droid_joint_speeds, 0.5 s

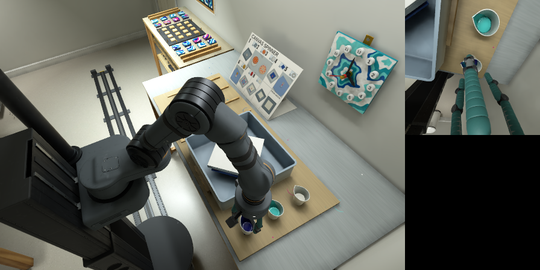R joints 6 43 33 120 -8 31 -118, 425 -262 940, 0 0 -100, 87 -49 0, 68. Torso joints 827. Base. Camera 233 -469 1737, 20 60 -77, 90 -42 -9

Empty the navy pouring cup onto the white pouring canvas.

[-0.01, 0.02, 0.17, -0.01, 0.05, -0.19, 0.04, 0.47, 0.000, 0.000, 0.000, 0.000]
